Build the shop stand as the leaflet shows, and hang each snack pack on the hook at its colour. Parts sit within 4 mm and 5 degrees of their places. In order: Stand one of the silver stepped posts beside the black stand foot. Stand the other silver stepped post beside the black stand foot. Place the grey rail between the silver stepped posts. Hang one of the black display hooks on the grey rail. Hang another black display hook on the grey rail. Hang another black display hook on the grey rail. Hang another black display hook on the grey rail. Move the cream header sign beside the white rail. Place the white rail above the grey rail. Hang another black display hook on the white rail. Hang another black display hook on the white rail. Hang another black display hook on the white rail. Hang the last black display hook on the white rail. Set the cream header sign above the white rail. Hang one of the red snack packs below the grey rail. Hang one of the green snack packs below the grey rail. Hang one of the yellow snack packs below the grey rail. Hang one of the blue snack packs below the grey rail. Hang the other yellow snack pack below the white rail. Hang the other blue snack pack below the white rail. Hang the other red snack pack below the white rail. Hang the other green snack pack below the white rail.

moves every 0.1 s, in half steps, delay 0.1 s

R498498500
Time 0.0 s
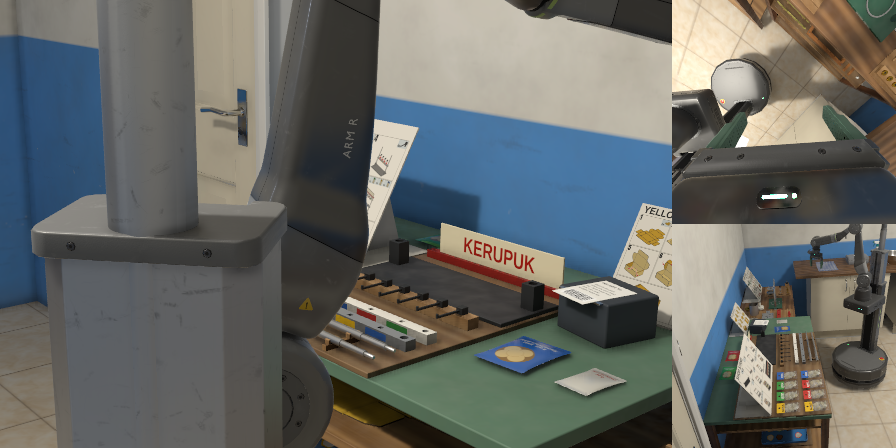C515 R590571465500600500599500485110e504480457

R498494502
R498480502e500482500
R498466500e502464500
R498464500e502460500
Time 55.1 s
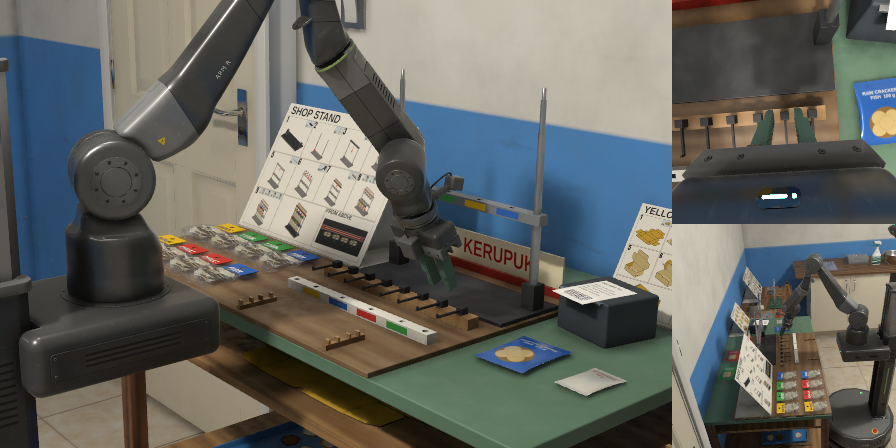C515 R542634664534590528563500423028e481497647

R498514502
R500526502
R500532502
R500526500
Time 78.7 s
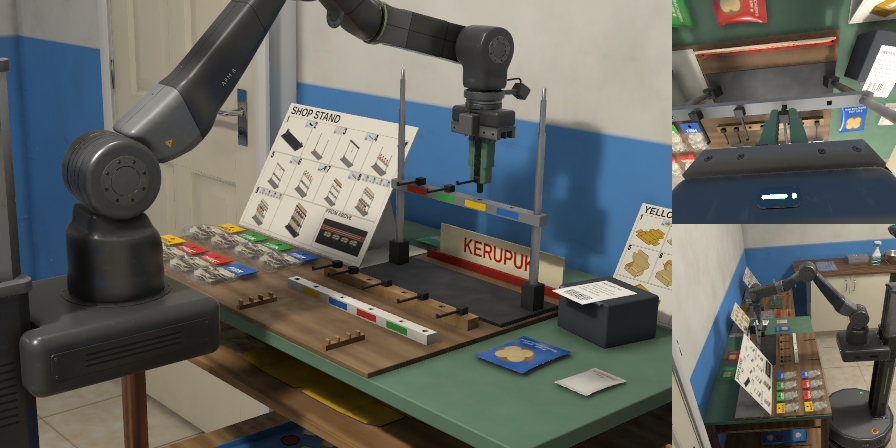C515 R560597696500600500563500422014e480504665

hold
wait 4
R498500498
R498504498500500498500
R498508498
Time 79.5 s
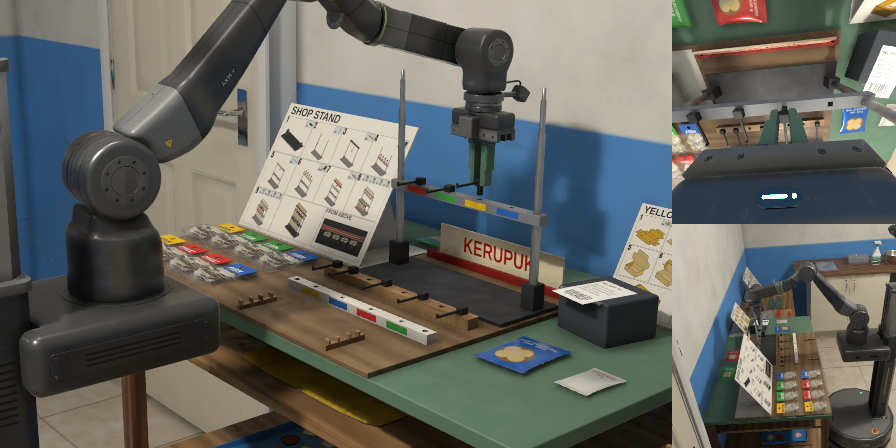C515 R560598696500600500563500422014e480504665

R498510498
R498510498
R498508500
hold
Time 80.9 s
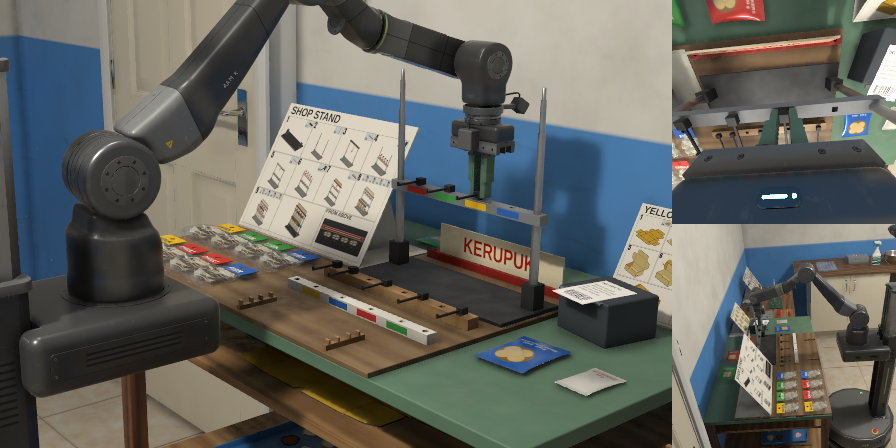C515 R561603696501600500563499422014e481506665

hold
hold
hold
hold
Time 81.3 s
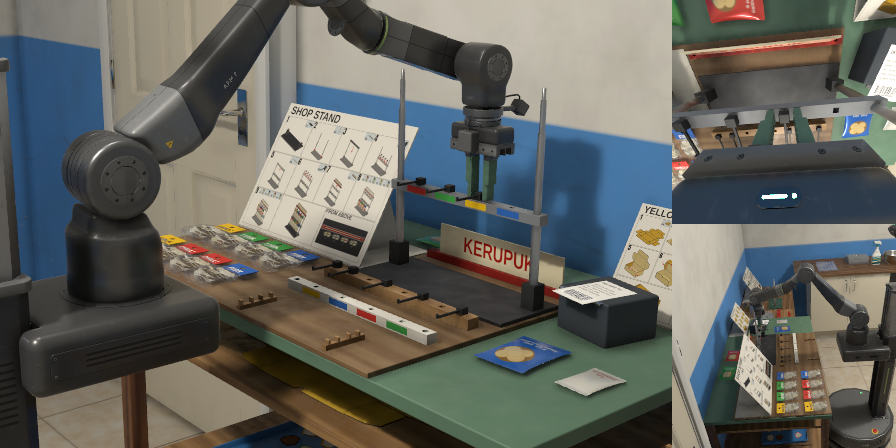C515 R560604696501600500563499422028e481506666

hold
hold
R498488498
R497478495
R494468487503500496500
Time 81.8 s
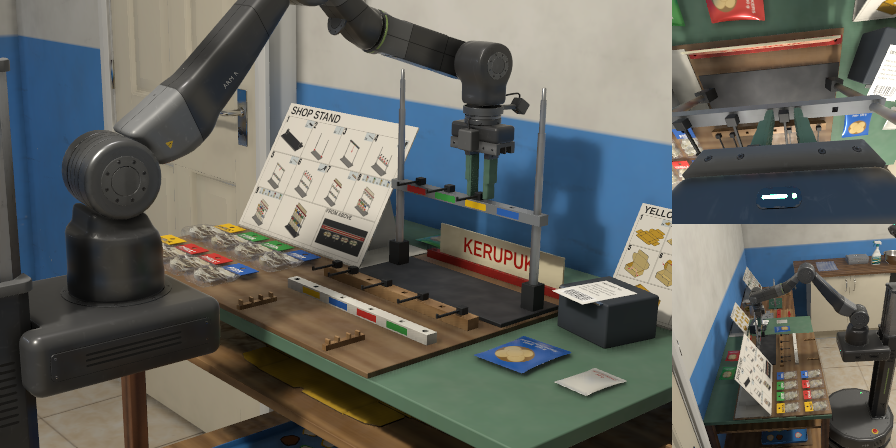C515 R560603696501600500563499422028e481506665

R492464473505500495500
R485470449507500491500
R480484429510500489500
R477502420512500486500
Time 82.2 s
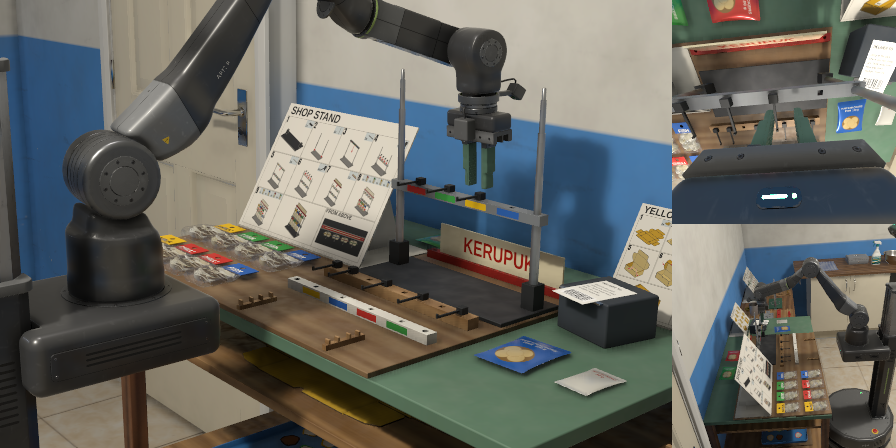C515 R558596685507600505563499422028e475496657

R477520420512500484500
R480544429512500484500
R482564439512500484500
R483578445514500484500
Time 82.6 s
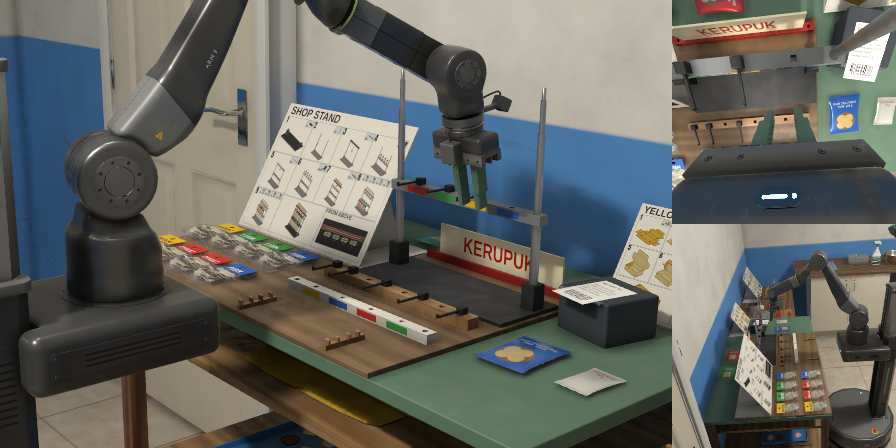C515 R554606670519597515563499422028e471490648

R485582447514500484500
R485582447512500484500
R486580452512500484500
R489572460510500487500
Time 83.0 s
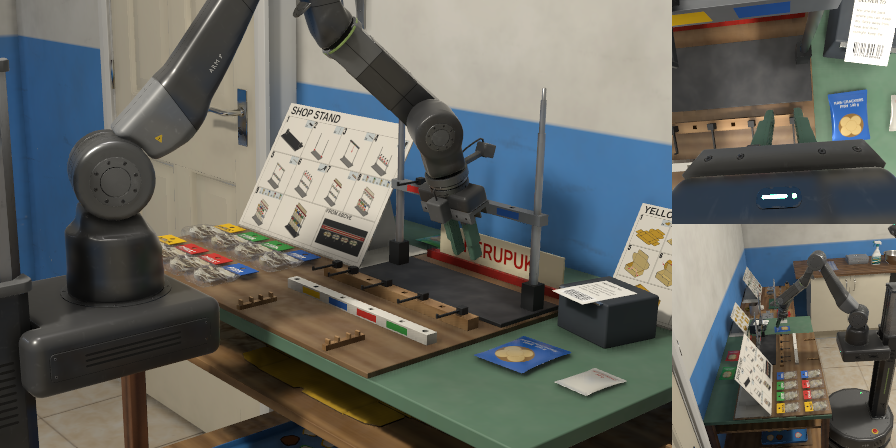C515 R551624659531592525563500422028e478494643

R492558473507500491500
R494538487
R495518495
R496506499
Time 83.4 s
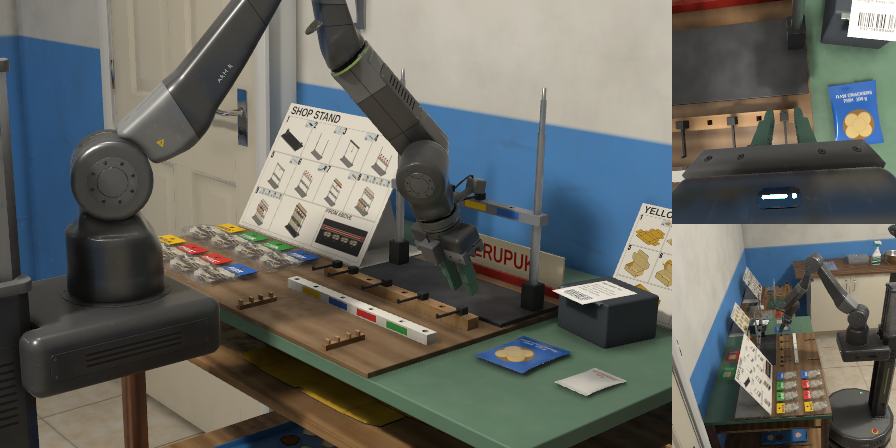C515 R550633655535589528563500422028e484498641

hold
hold
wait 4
R498506500
R498514502
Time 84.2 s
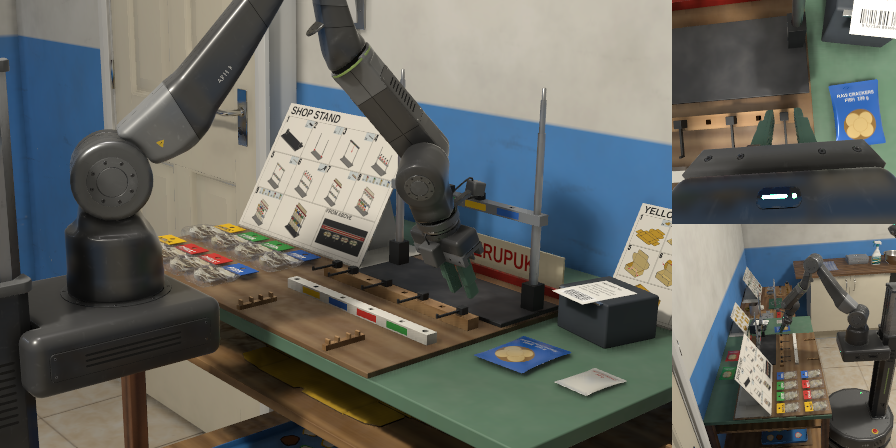C515 R550634655534590528563500422028e485499641

R498524502
R498532502
R498528500
R498516500
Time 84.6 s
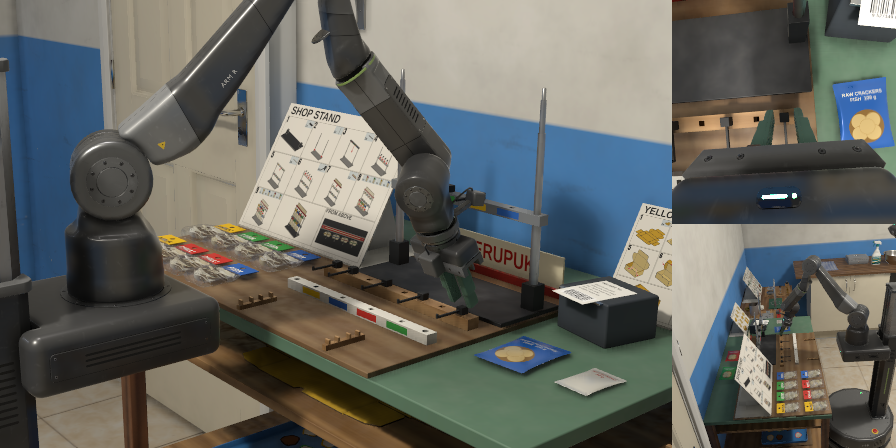C515 R550640655534590528563500423028e489504642

hold
hold
hold
R498498500500500498472
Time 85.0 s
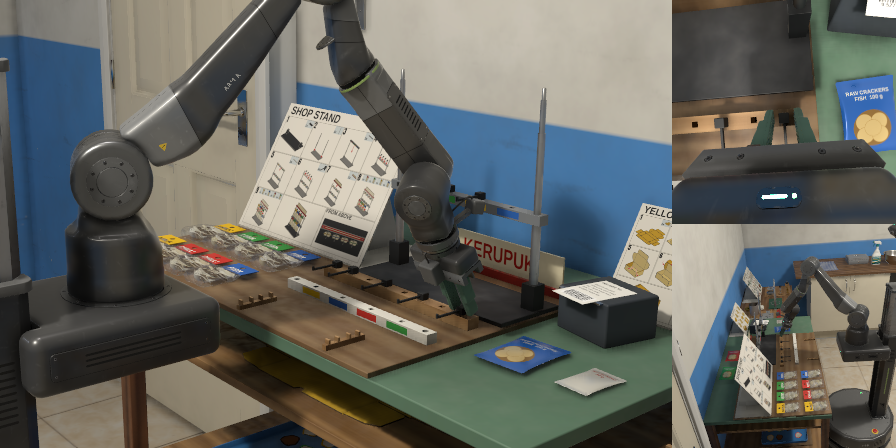C515 R550642655534590528563500422028e490504642

hold
R498498500500500500500
hold
hold
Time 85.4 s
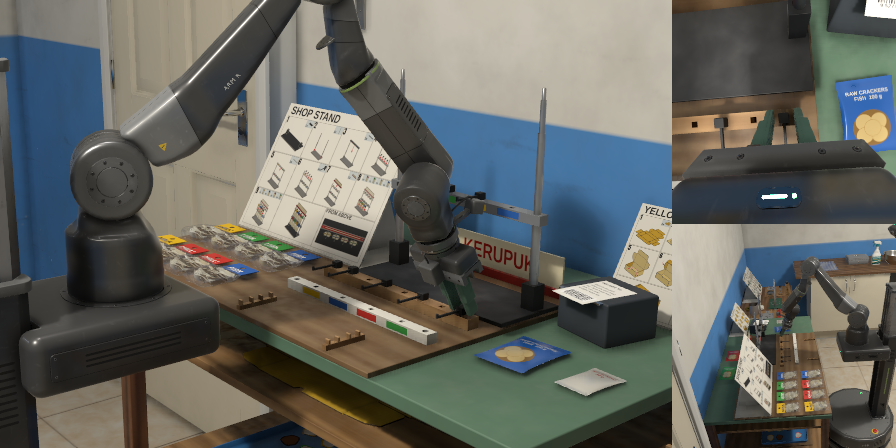C515 R550642655535589528563500422025e490504641

hold
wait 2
R496490499
R498480500
R498464502
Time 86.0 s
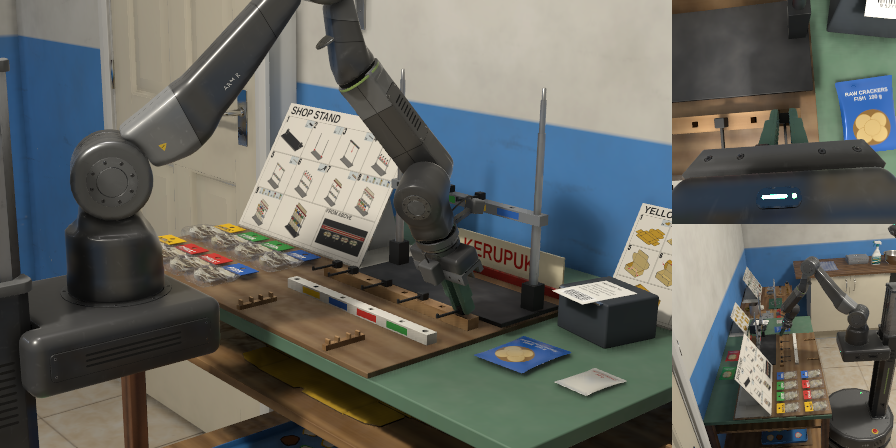C515 R550640655535589528563500422014e488503641

R501448506
R508432513
R517424523
R528418534
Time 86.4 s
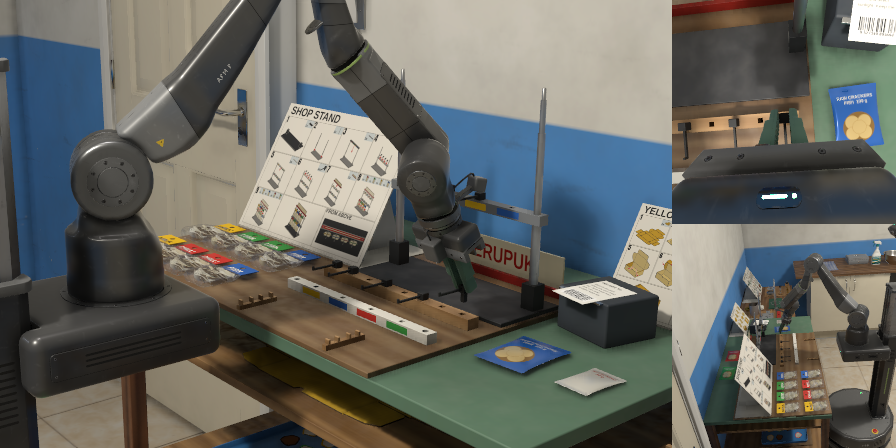C515 R551630656535589528563500422014e483497641

R533414541
R536414545
R538416548
R543422552
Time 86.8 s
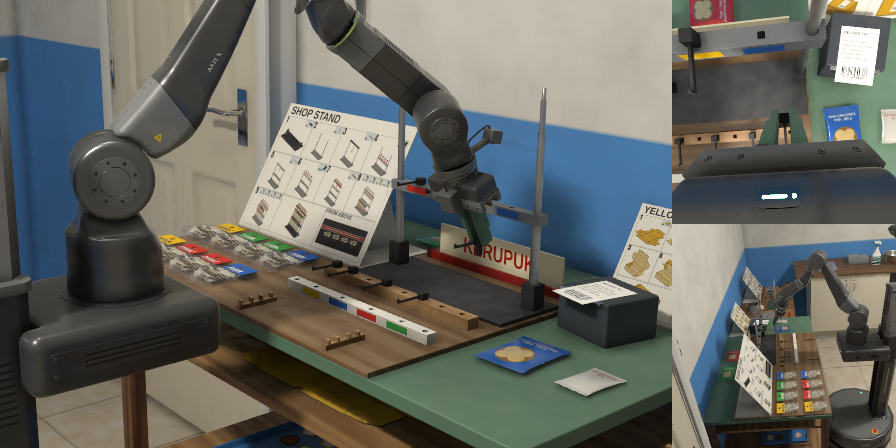C515 R558612665535590528563500422014e474491643

R547430557502500498500
R545444557
R540458548
R528480534
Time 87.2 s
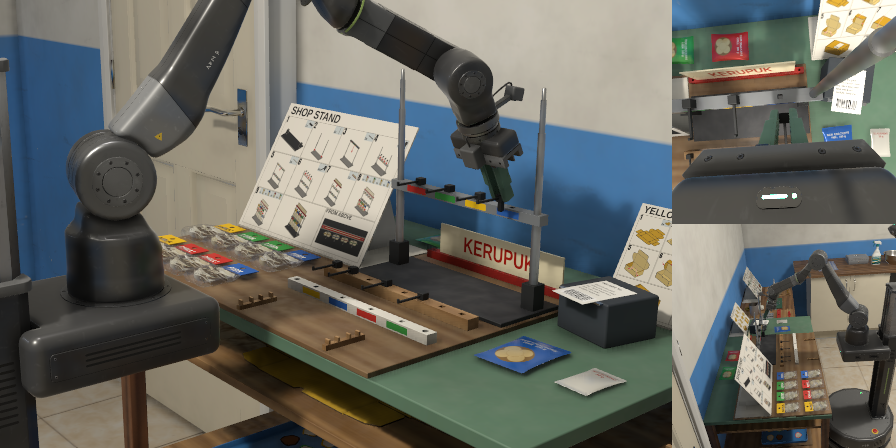C515 R570596678535589528563500422014e473492648

R515500520
R507508509
R502508502
hold
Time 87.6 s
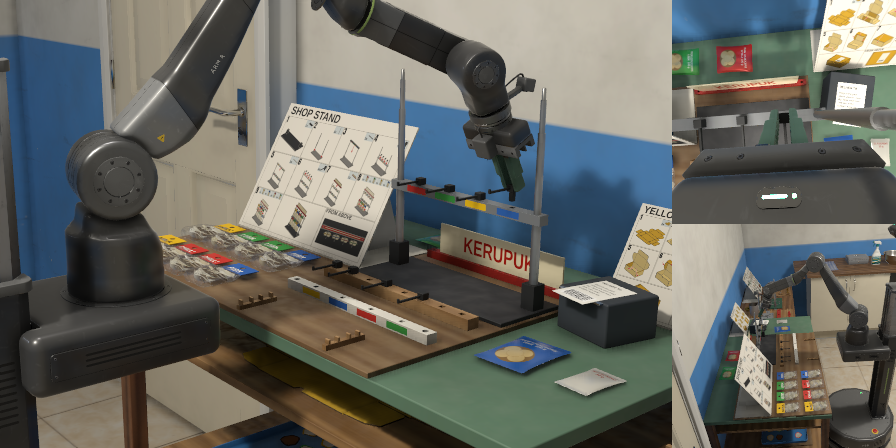C515 R573596682535589529563500422014e475494649

hold
R496498499
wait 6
R498500500
R498504500498500500500
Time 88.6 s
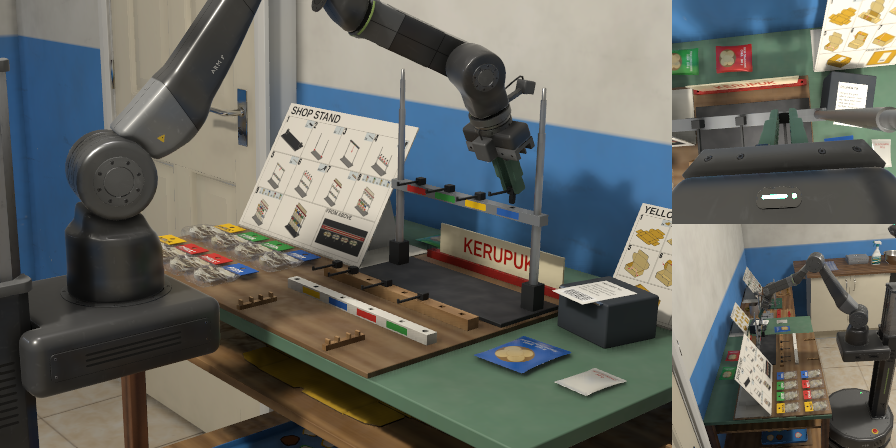C515 R573597682535589529563500422014e476494649

R498508498
R498510500
R498510500
R498508500
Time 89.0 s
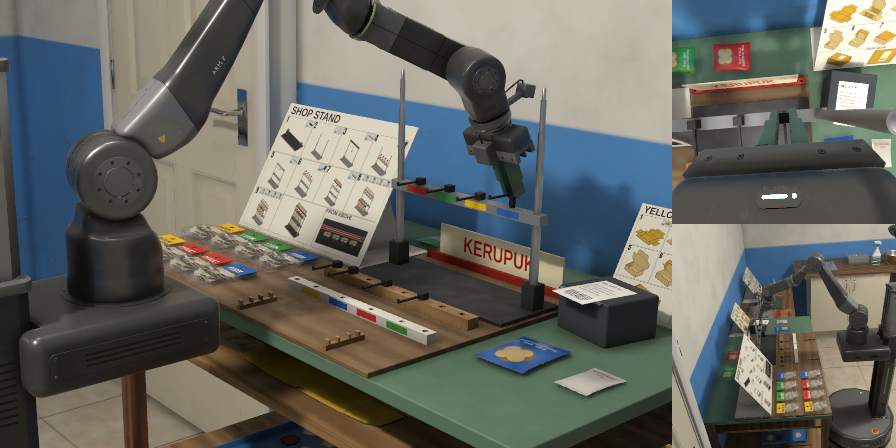C515 R573599682535589528563500422014e477495650

hold
hold
hold
R498500500
R498504500
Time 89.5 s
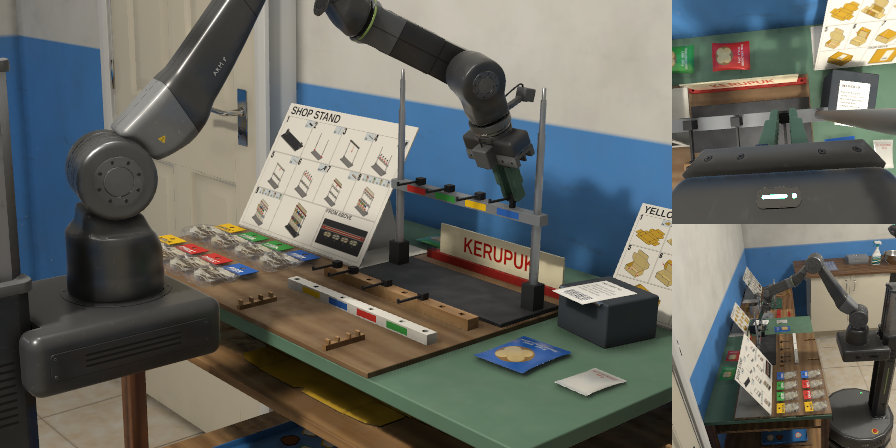C515 R573600682535589528563499422014e477495650

R498508500
R496512499
R496510499
R498506500500498500514
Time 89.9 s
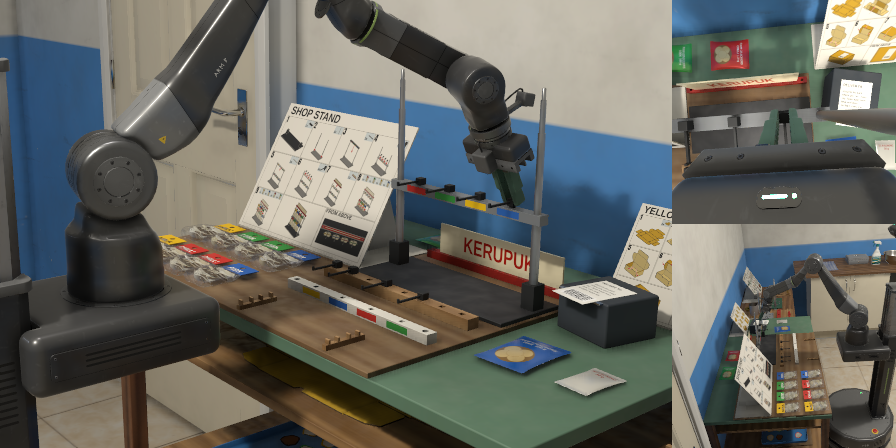C515 R573602682535589528563499422014e478496650

R498502500
hold
hold
hold
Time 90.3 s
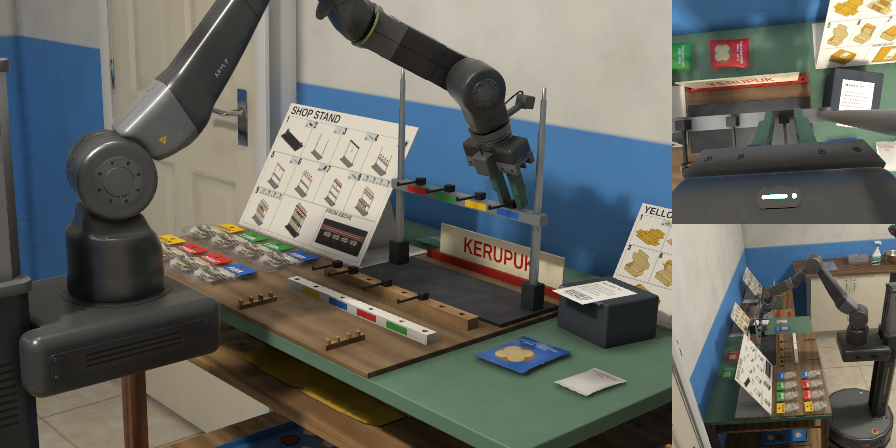C515 R573603682535589528564500423028e478496650

hold
R498488500
R498476500500500498494
R496460501
R493446505498498500500
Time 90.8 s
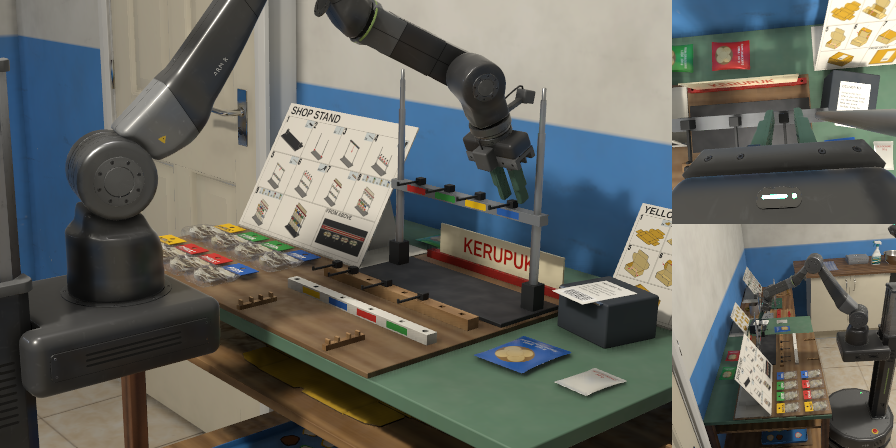C515 R573600682535589528564499423028e477495650

R484444516496494499500
R472456528492488501500
R457474547488480500500
R450490558486474500500
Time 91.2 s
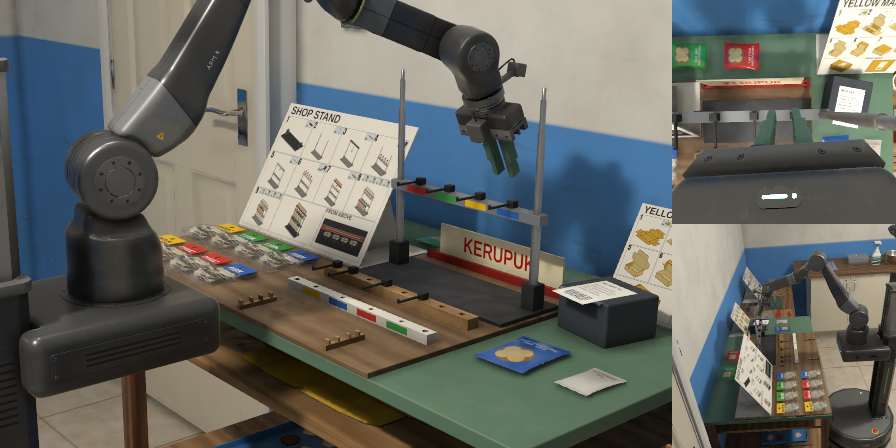C515 R569589686533590527569496428022e472491650

R449498562486470500500
R456504556484470500500
R474512545484470500500
R491516533486468500500
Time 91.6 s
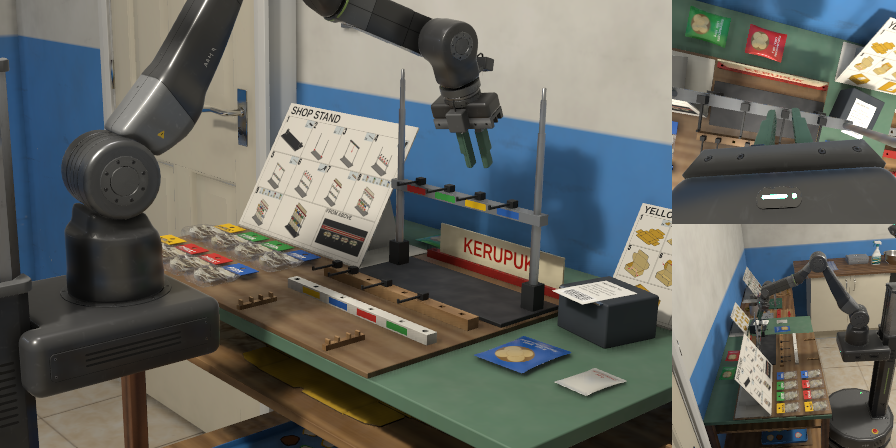C515 R559590699528593522583488446022e467490656

R505520523486468500500
R510524517486468502500
R512524516488468502500
R514524516488468500500
